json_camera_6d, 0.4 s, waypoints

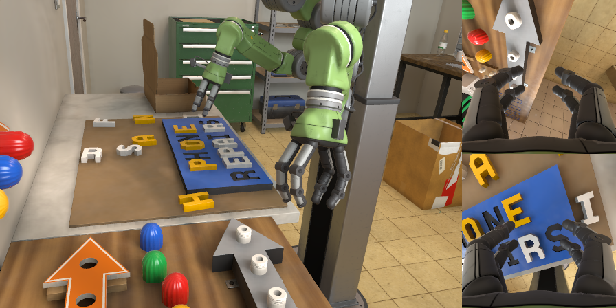R -93 -151 1322, -37 88 29, 7 -28 96, 77, tips 18 -46 147, 18 46 146, -18 46 146, -18 -46 146. L 133 73 690, -14 99 4, 84 10 53, 50, tips 18 33 147, 18 -33 147, -18 -33 147, -18 33 146. Base. Camera 1292, 6 -92 -39
{"right": {"position": [-0.093, -0.151, 1.322], "rotation": [-0.924, -0.379, -0.042, 0.071, -0.280, 0.958], "gripper": 0.077, "thumb": [0.018, -0.046, 0.147], "index": [0.018, 0.046, 0.146], "middle": [-0.018, 0.046, 0.146], "ring": [-0.018, -0.046, 0.146]}, "left": {"position": [0.133, 0.073, 0.690], "rotation": [-0.517, -0.112, 0.849, 0.844, 0.100, 0.527], "gripper": 0.050, "thumb": [0.018, 0.033, 0.147], "index": [0.018, -0.033, 0.147], "middle": [-0.018, -0.033, 0.147], "ring": [-0.018, 0.033, 0.146]}, "base": [0.000, 0.000, 0.000]}

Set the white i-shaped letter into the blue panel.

{"right": {"position": [-0.113, -0.173, 1.374], "rotation": [-0.752, -0.485, 0.446, 0.580, -0.166, 0.798], "gripper": 0.077, "thumb": [0.018, -0.046, 0.147], "index": [0.018, 0.046, 0.146], "middle": [-0.018, 0.046, 0.146], "ring": [-0.018, -0.047, 0.146]}, "left": {"position": [0.133, 0.073, 0.690], "rotation": [-0.517, -0.112, 0.849, 0.844, 0.099, 0.527], "gripper": 0.051, "thumb": [0.018, 0.033, 0.147], "index": [0.018, -0.034, 0.147], "middle": [-0.018, -0.033, 0.147], "ring": [-0.018, 0.033, 0.147]}, "base": [0.000, 0.000, 0.000]}
